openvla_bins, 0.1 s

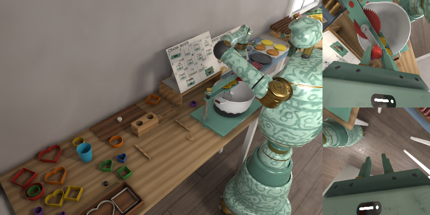R 858 -340 1676, -1 77 64, 5 -63 77, 31. L 466 -259 1552, 0 76 65, -5 64 -76, 28. Base. Camera 1943, 0 -76 -65

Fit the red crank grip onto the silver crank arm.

128 128 128 128 128 128 71 128 132 132 128 128 128 0 128 128 128
